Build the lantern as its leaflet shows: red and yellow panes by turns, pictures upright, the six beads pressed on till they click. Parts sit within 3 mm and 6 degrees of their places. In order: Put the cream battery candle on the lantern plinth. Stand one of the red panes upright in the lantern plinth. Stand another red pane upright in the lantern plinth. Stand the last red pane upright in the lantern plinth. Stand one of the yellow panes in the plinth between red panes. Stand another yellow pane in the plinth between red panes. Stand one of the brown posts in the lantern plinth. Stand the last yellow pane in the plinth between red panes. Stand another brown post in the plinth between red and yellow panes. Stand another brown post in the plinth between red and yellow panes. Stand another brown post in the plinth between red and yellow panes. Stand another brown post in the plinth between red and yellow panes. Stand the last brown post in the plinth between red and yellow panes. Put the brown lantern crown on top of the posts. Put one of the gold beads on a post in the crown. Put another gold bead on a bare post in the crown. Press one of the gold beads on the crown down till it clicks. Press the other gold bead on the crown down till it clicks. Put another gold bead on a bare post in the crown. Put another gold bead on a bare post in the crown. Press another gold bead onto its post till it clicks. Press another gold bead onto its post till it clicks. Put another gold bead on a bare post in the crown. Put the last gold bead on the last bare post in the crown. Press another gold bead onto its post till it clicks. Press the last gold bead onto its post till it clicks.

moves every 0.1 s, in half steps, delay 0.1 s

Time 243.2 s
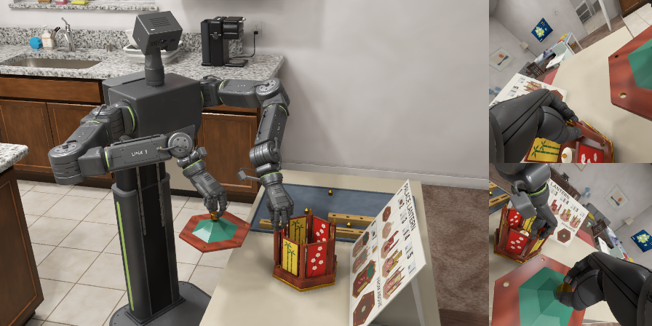C526 R480687555501600500581500441015t515524605i518552605m504552606r492534556l482533550e385650559 L522704564500600497459502591008t513473606i517452607m503453605r492466556l482467550e523639659

hold
hold
L501498506
L502498507
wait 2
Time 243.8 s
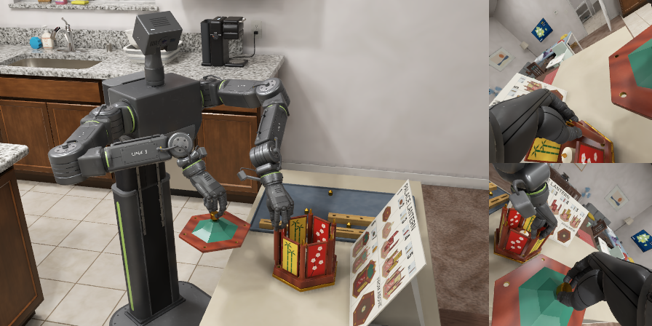C526 R480687555501600500581500441015t515524605i518552605m504552606r492534556l482533550e385650559 L522704564500600497459502591008t513473606i517452607m503453605r492466556l482467550e523639659

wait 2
L502500504
L506504505
L509508504
L511508506
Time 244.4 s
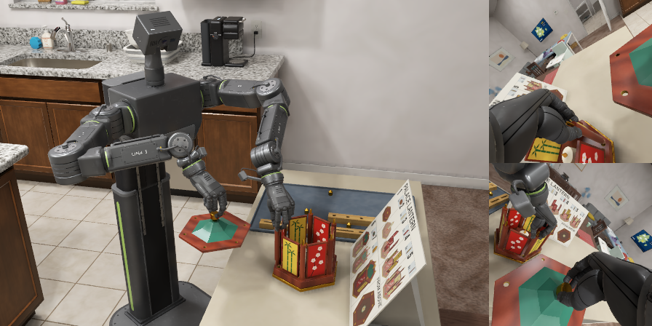C526 R480687555501600500581500441015t515524605i518552605m504552606r492534556l482533550e385650559 L522705564500600497459502591008t513473606i517452607m503453605r492466556l482467550e523640659

L508510506
L505510506
L502512504
L502512504
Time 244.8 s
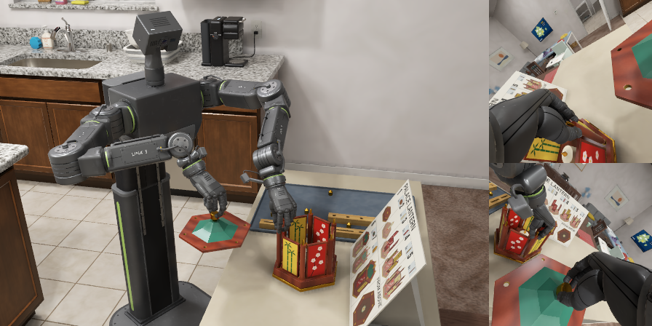C526 R480687555501600500581500441015t515524605i518552605m504552606r492534556l482533550e385650559 L524707564500600497459502591008t513473606i517452607m503453605r492466556l482467550e524641659

L499512504
L499510504
L499508504
L499504504499500502500
